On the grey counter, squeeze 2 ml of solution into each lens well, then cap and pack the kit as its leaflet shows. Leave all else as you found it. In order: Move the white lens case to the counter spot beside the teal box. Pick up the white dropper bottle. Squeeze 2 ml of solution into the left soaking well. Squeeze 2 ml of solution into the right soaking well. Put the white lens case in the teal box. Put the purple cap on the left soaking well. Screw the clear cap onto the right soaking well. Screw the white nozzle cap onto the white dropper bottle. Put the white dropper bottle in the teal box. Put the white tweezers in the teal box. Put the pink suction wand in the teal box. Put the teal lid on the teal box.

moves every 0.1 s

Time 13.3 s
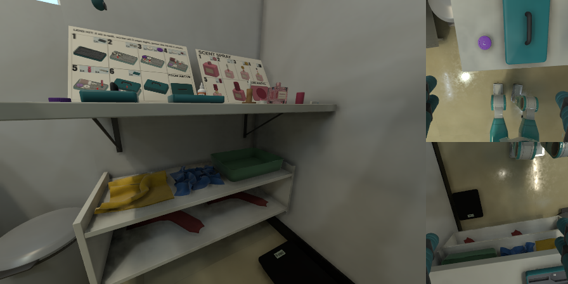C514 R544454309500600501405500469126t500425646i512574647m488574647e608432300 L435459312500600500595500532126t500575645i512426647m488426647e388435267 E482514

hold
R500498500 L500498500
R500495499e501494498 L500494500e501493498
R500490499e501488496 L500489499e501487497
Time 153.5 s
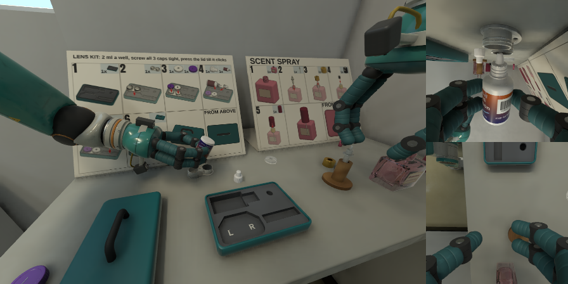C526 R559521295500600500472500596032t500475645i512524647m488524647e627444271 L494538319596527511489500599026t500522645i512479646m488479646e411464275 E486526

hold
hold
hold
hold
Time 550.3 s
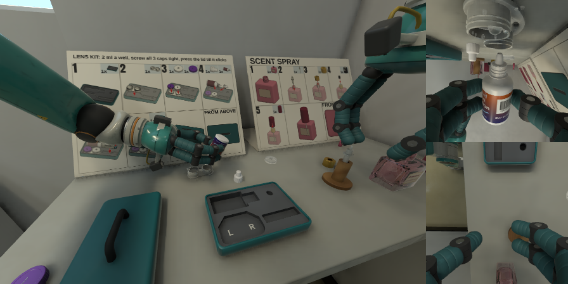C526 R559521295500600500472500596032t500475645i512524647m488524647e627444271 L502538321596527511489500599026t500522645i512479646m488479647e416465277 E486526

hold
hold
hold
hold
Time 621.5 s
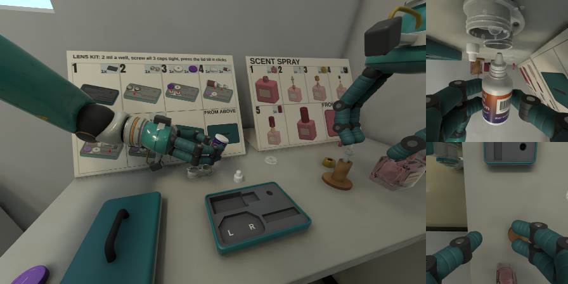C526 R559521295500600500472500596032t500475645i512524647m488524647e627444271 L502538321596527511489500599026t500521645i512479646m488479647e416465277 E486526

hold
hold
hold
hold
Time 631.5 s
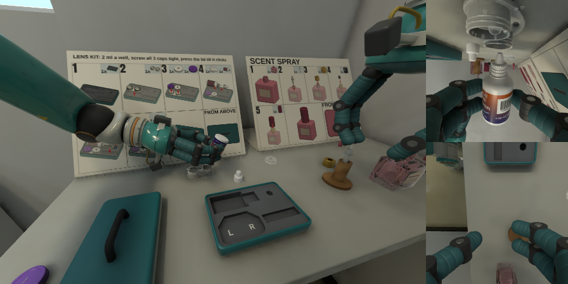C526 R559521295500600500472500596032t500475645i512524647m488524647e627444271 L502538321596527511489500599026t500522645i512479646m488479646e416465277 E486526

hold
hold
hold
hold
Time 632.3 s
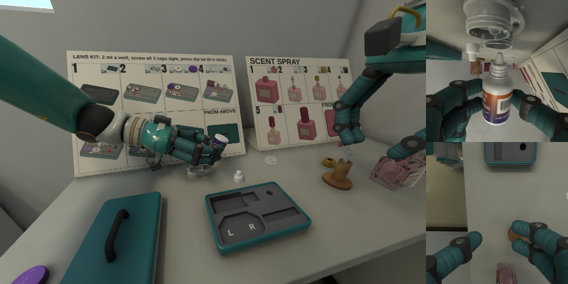C526 R559521295500600500472500596032t500475645i512524647m488524647e627444271 L502538321596527511489500599026t500522645i512479646m488479646e416465277 E486526

hold
hold
hold
hold
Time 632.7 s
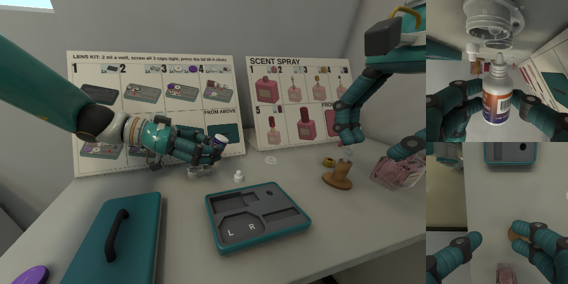C526 R559521295500600500472500596032t500475645i512524647m488524647e627444271 L502538321596527511489500599026t500522645i512479646m488479646e416465277 E486526

hold
hold
hold
hold
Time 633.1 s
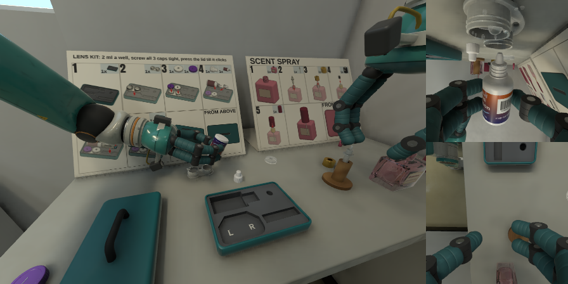C526 R559521295500600500472500596032t500475645i512524647m488524647e627444271 L502538321596527511489500599026t500522645i512479646m488479646e416465277 E486526

hold
hold
hold
hold
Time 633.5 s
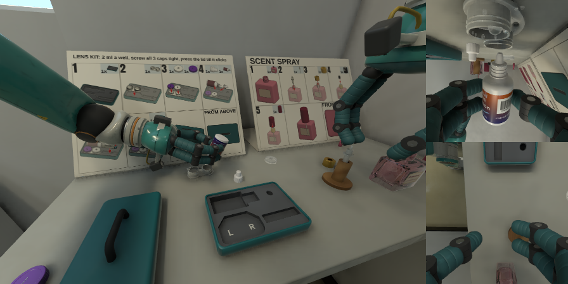C526 R559521295500600500472500596032t500475645i512524647m488524647e627444271 L502538321596527511489500599026t500522645i512479646m488479646e416465277 E486526

hold
hold
hold
hold
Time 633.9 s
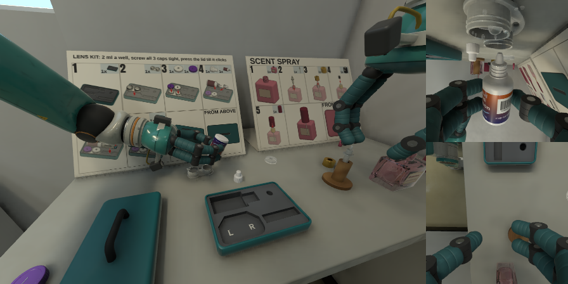C526 R559521295500600500472500596032t500475645i512524647m488524647e627444271 L502538321596527511489500599026t500522645i512479646m488479646e416465277 E486526

hold
hold
hold
hold
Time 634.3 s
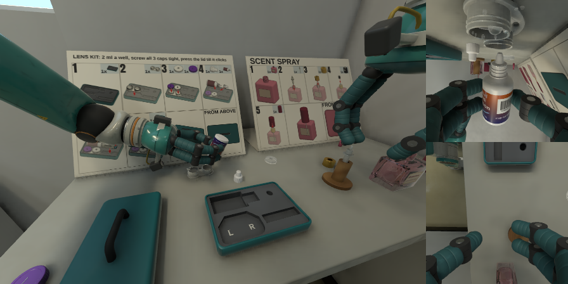C526 R559521295500600500472500596032t500475645i512524647m488524647e627444271 L502538321596527511489500599026t500522645i512479646m488479646e416465277 E486526

hold
hold
hold
hold
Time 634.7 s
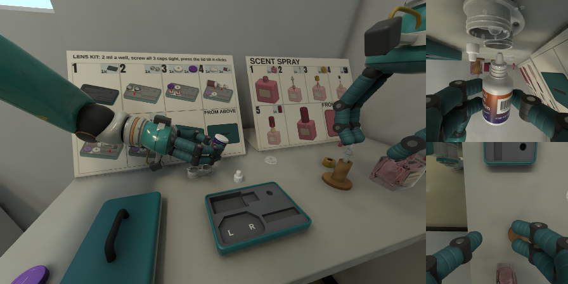C526 R559521295500600500472500596032t500475645i512524647m488524647e627444271 L502538321596527511489500599026t500522645i512479646m488479646e416465277 E486526

hold
hold
hold
hold
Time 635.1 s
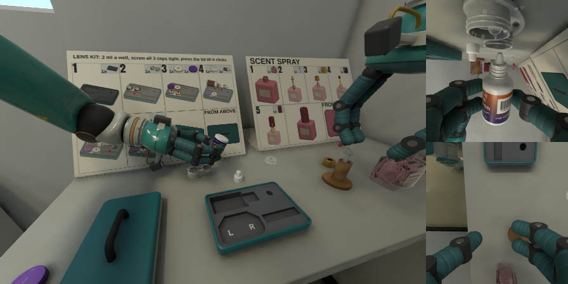C526 R559521295500600500472500596032t500475645i512524647m488524647e627444271 L502538321596527511489500599026t500522645i512479646m488479646e416465277 E486526

hold
hold
hold
hold
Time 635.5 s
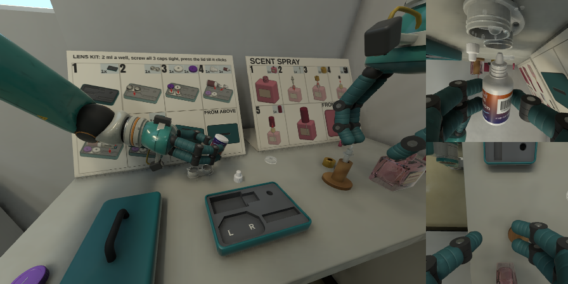C526 R559521295500600500472500596032t500475645i512524647m488524647e627444271 L502538321596527511489500599026t500522645i512479646m488479646e416465277 E486526

hold
hold
hold
hold
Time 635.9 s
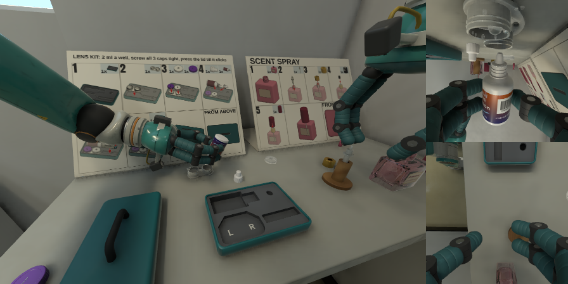C526 R559521295500600500472500596032t500475645i512524647m488524647e627444271 L502538321596527511489500599026t500522645i512479646m488479646e416465277 E486526

hold
hold
hold
hold
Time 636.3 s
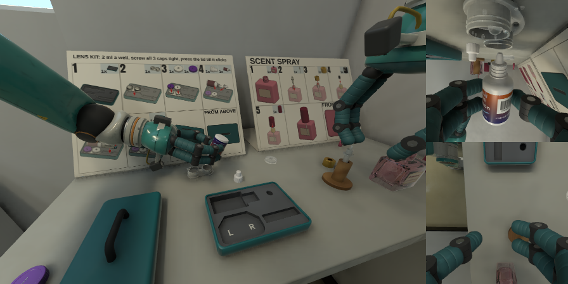C526 R559521295500600500472500596032t500475645i512524647m488524647e627444271 L502538321596527511489500599026t500522645i512479646m488479646e416465277 E486526

hold
hold
hold
hold
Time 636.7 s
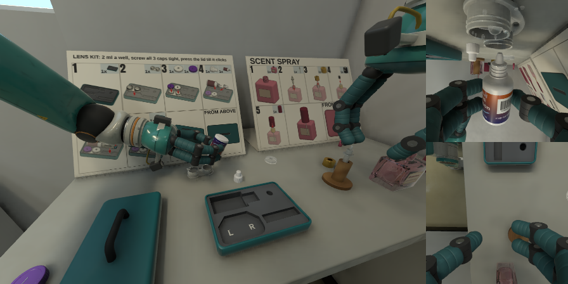C526 R559521295500600500472500596032t500475645i512524647m488524647e627444271 L502538321596527511489500599026t500522645i512479646m488479646e416465277 E486526

hold
hold
hold
hold
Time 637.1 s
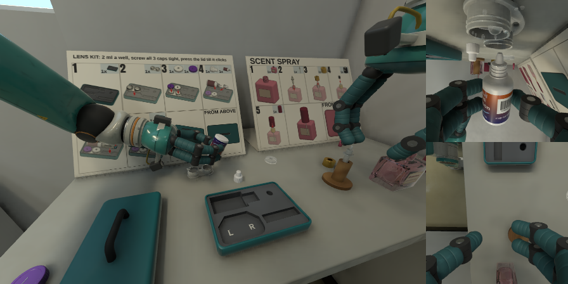C526 R559521295500600500472500596032t500475645i512524647m488524647e627444271 L502538321596527511489500599026t500522645i512479646m488479646e416465277 E486526

hold
hold
hold
hold
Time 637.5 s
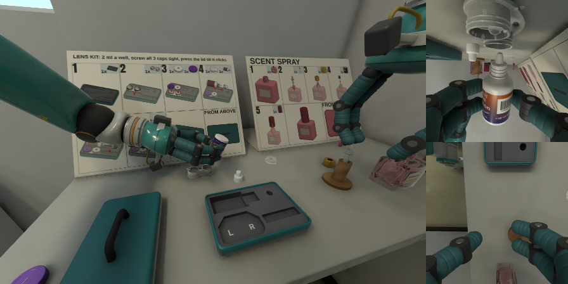C526 R559521295500600500472500596032t500475645i512524647m488524647e627444271 L502538321596527511489500599026t500522645i512479646m488479646e416465277 E486526

hold
hold
hold
hold
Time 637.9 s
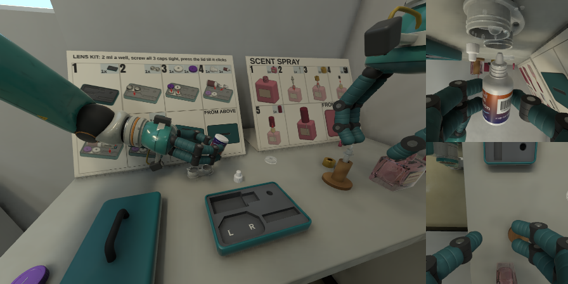C526 R559521295500600500472500596032t500475645i512524647m488524647e627444271 L502538321596527511489500599026t500522645i512479646m488479646e416465277 E486526

hold
hold
hold
hold
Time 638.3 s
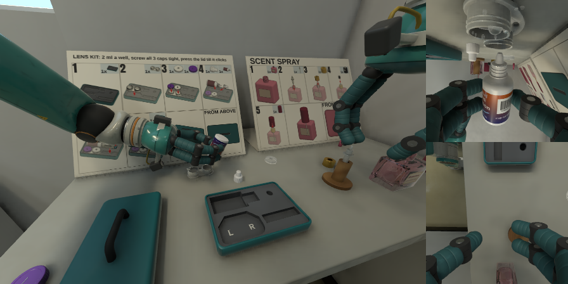C526 R559521295500600500472500596032t500475645i512524647m488524647e627444271 L502538321596527511489500599026t500522645i512479646m488479646e416465277 E486526

hold
hold
hold
hold
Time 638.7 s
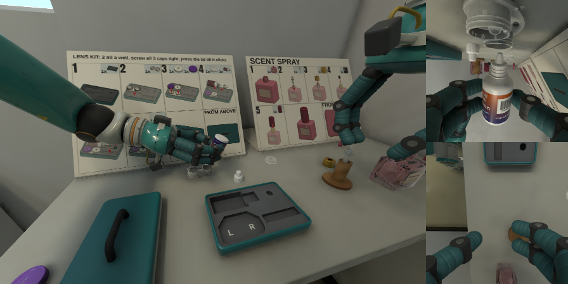C526 R559521295500600500472500596032t500475645i512524647m488524647e627444271 L502538321596527511489500599026t500522645i512479646m488479646e416465277 E486526

Li500511496m500508498
hold
hold
hold
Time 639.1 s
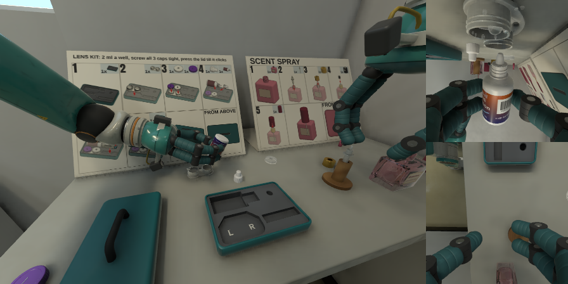C526 R559521295500600500472500596032t500475645i512524647m488524647e627444271 L502538321596527511489500599026t500522645i512479646m488479646e416465277 E486526

hold
hold
hold
hold
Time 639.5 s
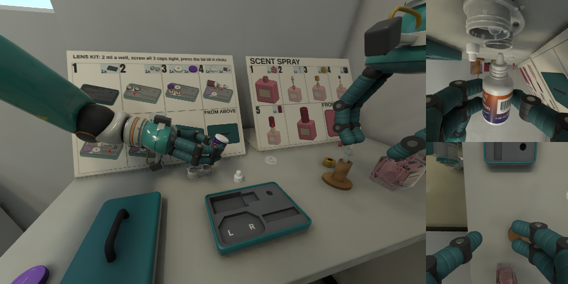C526 R559521295500600500472500596032t500475645i512524647m488524647e627444271 L502538321596527511489500599026t500522645i512479646m488479646e416465277 E486526

hold
hold
hold
hold
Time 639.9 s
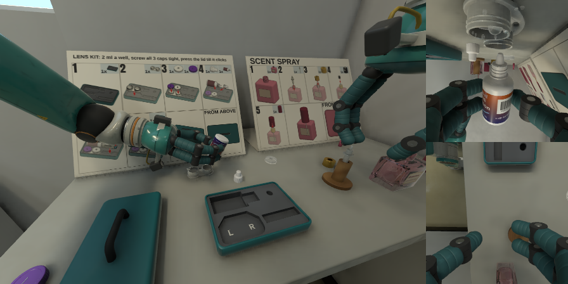C526 R559521295500600500472500596032t500475645i512524647m488524647e627444271 L502538321596527511489500599026t500522645i512479646m488479646e416465277 E486526

hold
hold
hold
hold
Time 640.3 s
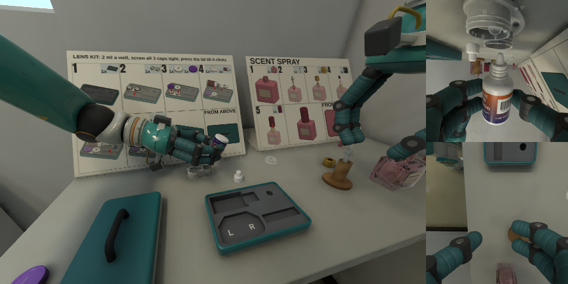C526 R559521295500600500472500596032t500475645i512524647m488524647e627444271 L502538321596527511489500599026t500522645i512479646m488479646e416465277 E486526

hold
hold
hold
hold
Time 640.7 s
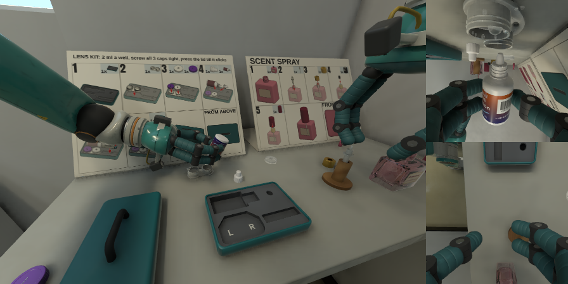C526 R559521295500600500472500596032t500475645i512524647m488524647e627444271 L502538321596527511489500599026t500522645i512479646m488479646e416465277 E486526

hold
hold
hold
hold
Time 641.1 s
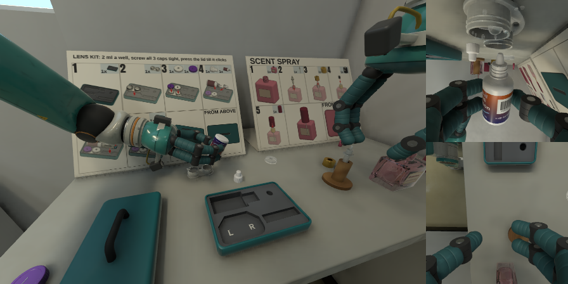C526 R559521295500600500472500596032t500475645i512524647m488524647e627444271 L502538321596527511489500599026t500522645i512479646m488479646e416465277 E486526

hold
hold
hold
hold
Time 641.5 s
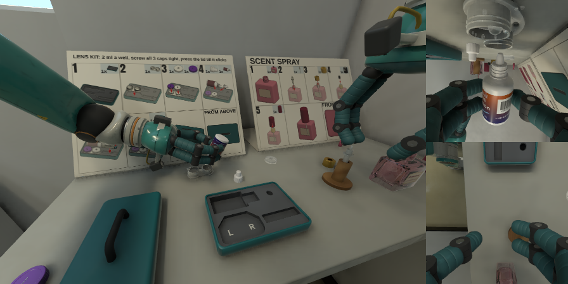C526 R559521295500600500472500596032t500475645i512524647m488524647e627444271 L502538321596527511489500599026t500522645i512479646m488479646e416465277 E486526

hold
hold
hold
hold
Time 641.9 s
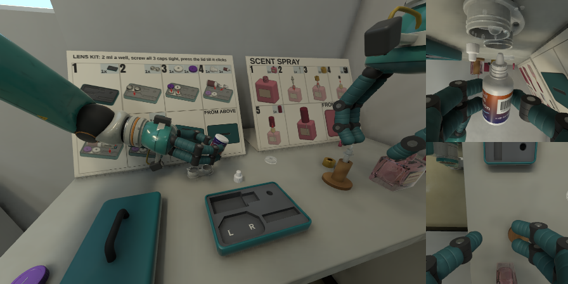C526 R559521295500600500472500596032t500475645i512524647m488524647e627444271 L502538321596527511489500599026t500522645i512479646m488479646e416465277 E486526

hold
hold
hold
hold
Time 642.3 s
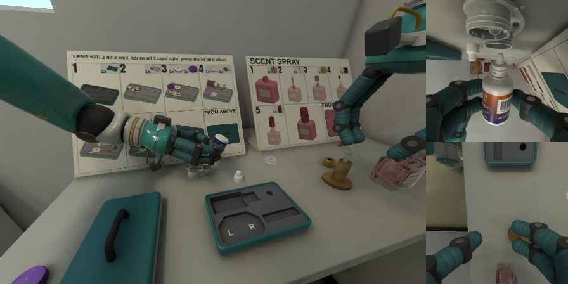C526 R559521295500600500472500596032t500475645i512524647m488524647e627444271 L502538321596527511489500599026t500522645i512479646m488479646e416465277 E486526

hold
hold
hold
hold
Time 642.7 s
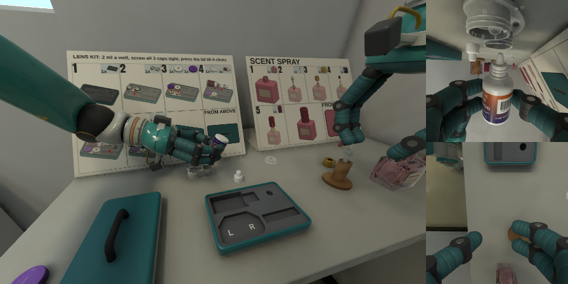C526 R559521295500600500472500596032t500475645i512524647m488524647e627444271 L502538321596527511489500599026t500522645i512479646m488479646e416465277 E486526

hold
hold
hold
hold
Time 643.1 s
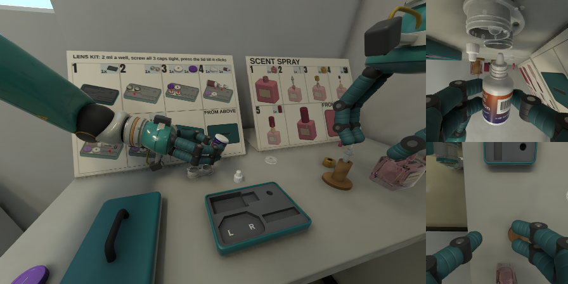C526 R559521295500600500472500596032t500475645i512524647m488524647e627444271 L502538321596527511489500599026t500522645i512479646m488479646e416465277 E486526

hold
hold
hold
hold
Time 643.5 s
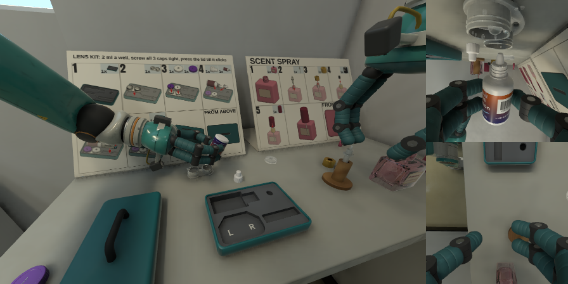C526 R559521295500600500472500596032t500475645i512524647m488524647e627444271 L502538321596527511489500599026t500522645i512479646m488479646e416465277 E486526

hold
hold
hold
hold
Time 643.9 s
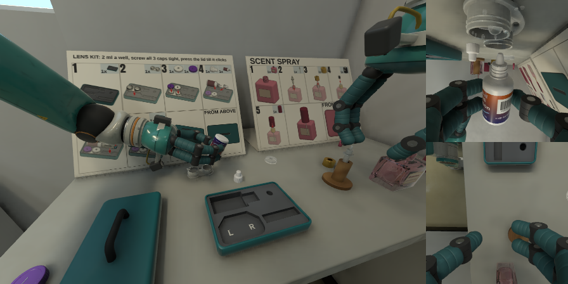C526 R559521295500600500472500596032t500475645i512524647m488524647e627444271 L502538321596527511489500599026t500522645i512479646m488479646e416465277 E486526

hold
hold
hold
hold
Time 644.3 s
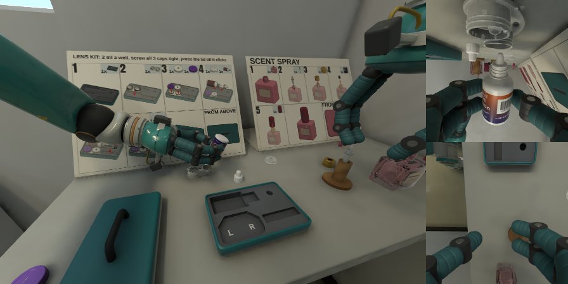C526 R559521295500600500472500596032t500475645i512524647m488524647e627444271 L502538321596527511489500599026t500522645i512479646m488479646e416465277 E486526

hold
hold
hold
hold
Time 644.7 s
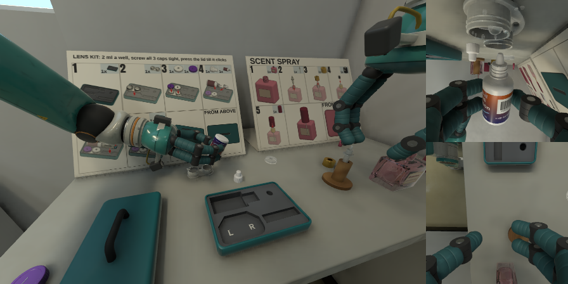C526 R559521295500600500472500596032t500475645i512524647m488524647e627444271 L502538321596527511489500599026t500522645i512479646m488479646e416465277 E486526

hold
hold
hold
hold
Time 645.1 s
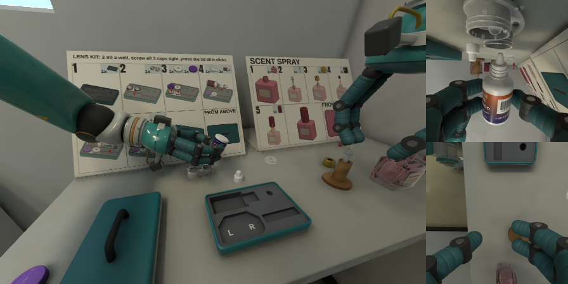C526 R559521295500600500472500596032t500475645i512524647m488524647e627444271 L502538321596527511489500599026t500522645i512479646m488479646e416465277 E486526

hold
hold
hold
hold
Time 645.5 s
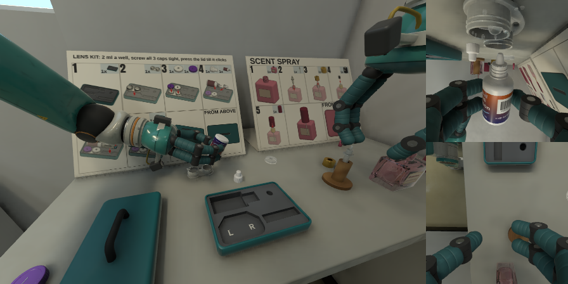C526 R559521295500600500472500596032t500475645i512524647m488524647e627444271 L502538321596527511489500599026t500522645i512479646m488479646e416465277 E486526

hold
hold
Lt500487496i500510497m500509498
hold
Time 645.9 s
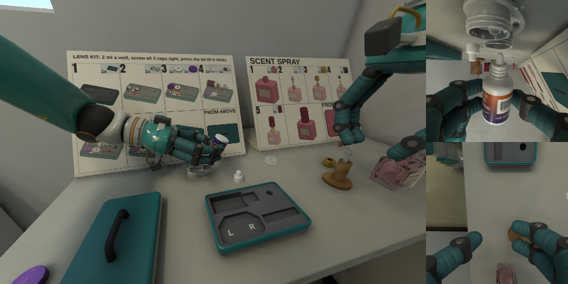C526 R559521295500600500472500596032t500475645i512524647m488524647e627444271 L502538321596527511489500599026t500522645i512479646m488479646e416465277 E486526

hold
hold
hold
hold
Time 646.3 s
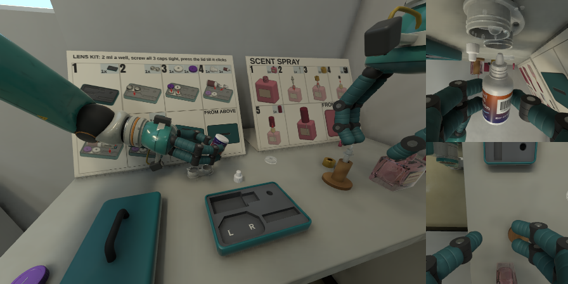C526 R559521295500600500472500596032t500475645i512524647m488524647e627444271 L502538321596527511489500599026t500522645i512479646m488479647e416465277 E486526

hold
hold
hold
hold
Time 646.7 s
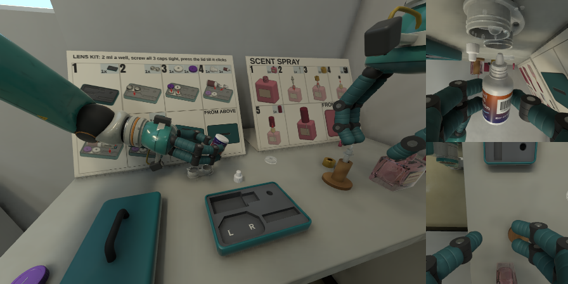C526 R559521295500600500472500596032t500475645i512524647m488524647e627444271 L502538321596527511489500599026t500522645i512479646m488479647e416465277 E486526

hold
hold
hold
hold
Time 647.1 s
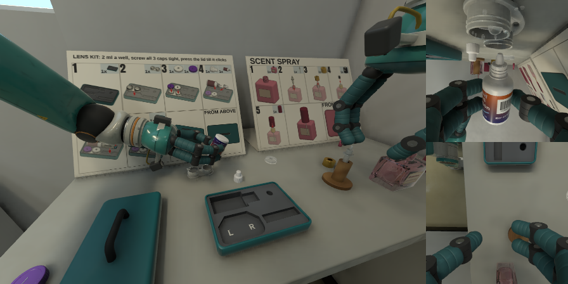C526 R559521295500600500472500596032t500475645i512524647m488524647e627444271 L502538321596527511489500599026t500522645i512479646m488479647e416465277 E486526

hold
hold
hold
hold
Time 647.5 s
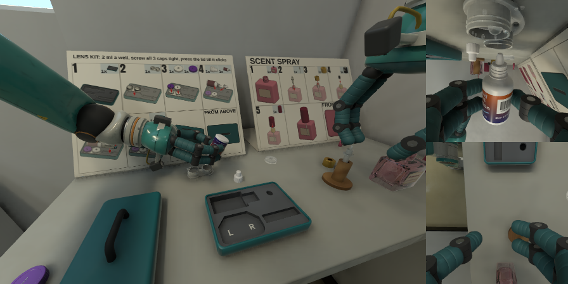C526 R559521295500600500472500596032t500475645i512524647m488524647e627444271 L502538321596527511489500599026t500522645i512479646m488479647e416465277 E486526

hold
hold
hold
hold
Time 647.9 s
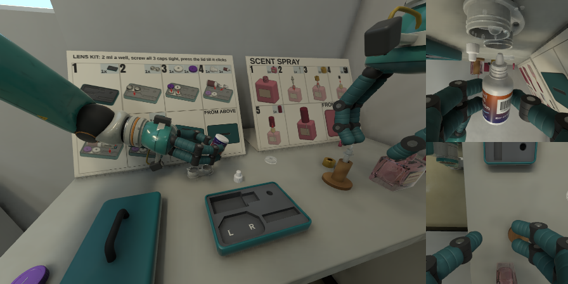C526 R559521295500600500472500596032t500475645i512524647m488524647e627444271 L502538321596527511489500599026t500522645i512479646m488479647e416465277 E486526

hold
hold
hold
hold
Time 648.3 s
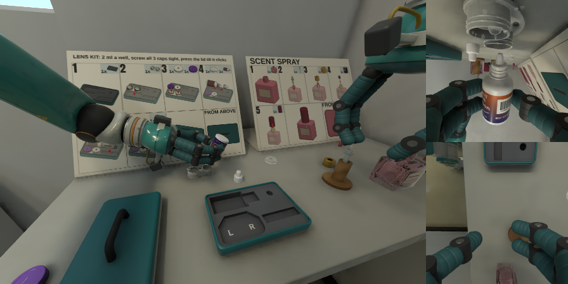C526 R559521295500600500472500596032t500475645i512524647m488524647e627444271 L502538321596527511489500599026t500522645i512479646m488479647e416465277 E486526

hold
hold
hold
hold
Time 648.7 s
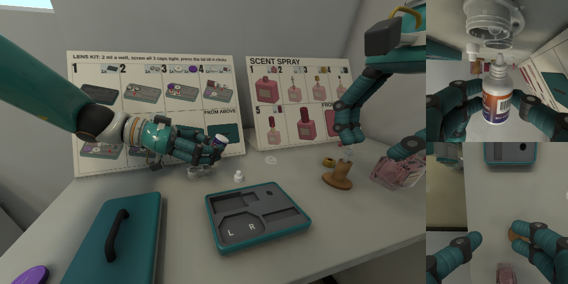C526 R559521295500600500472500596032t500475645i512524647m488524647e627444271 L502538321596527511489500599026t500522645i512479646m488479647e416465277 E486526

hold
hold
hold
hold
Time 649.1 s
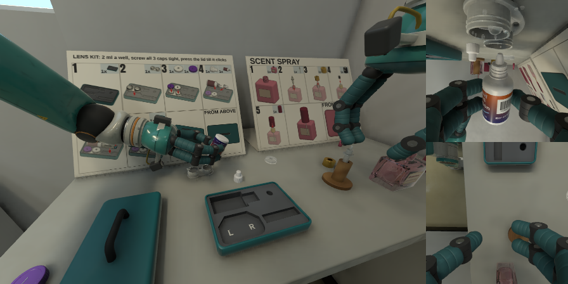C526 R559521295500600500472500596032t500475645i512524647m488524647e627444271 L502538321596527511489500599026t500522645i512479646m488479647e416465277 E486526

hold
hold
hold
hold
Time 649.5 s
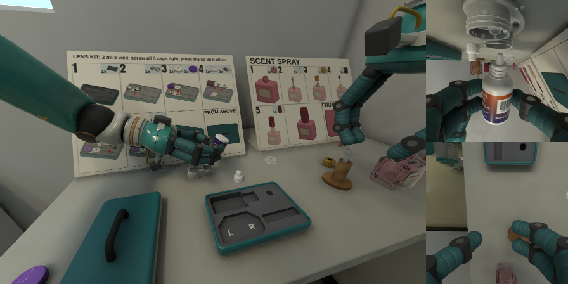C526 R559521295500600500472500596032t500475645i512524647m488524647e627444271 L502538321596527511489500599026t500522645i512479646m488479647e416465277 E486526

hold
hold
hold
hold
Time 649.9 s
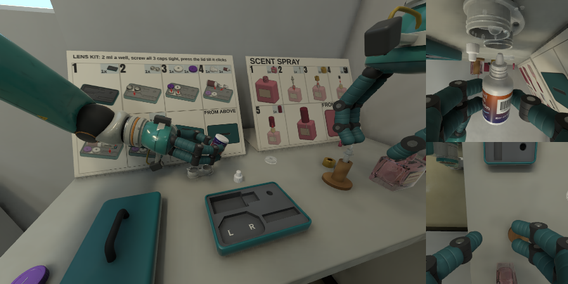C526 R559521295500600500472500596032t500475645i512524647m488524647e627444271 L502538321596527511489500599026t500522645i512479646m488479647e416465277 E486526

hold
hold
hold
hold
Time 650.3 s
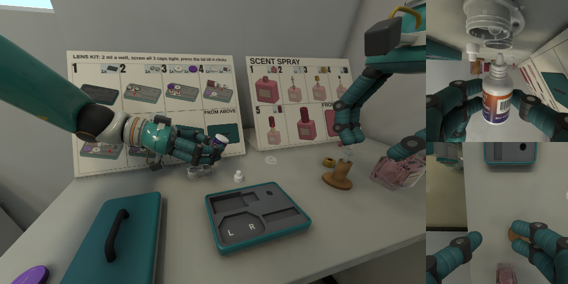C526 R559521295500600500472500596032t500475645i512524647m488524647e627444271 L502538321596527511489500599026t500522645i512479646m488479647e416465277 E486526

hold
hold
hold
hold
